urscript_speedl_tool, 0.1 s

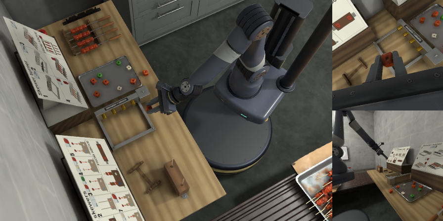R -47 1380 595, -72 69 -10, -13 0 99, 24. Base. Camera 1621, 1 92 39, 100 -2 0

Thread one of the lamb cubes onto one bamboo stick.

speedl(in_tool([-0.047, -0.208, -0.121, 0.21, 0.02, -0.23]), a=5)
rq_move(213)
set_base([0.000, 0.000, 0.00])
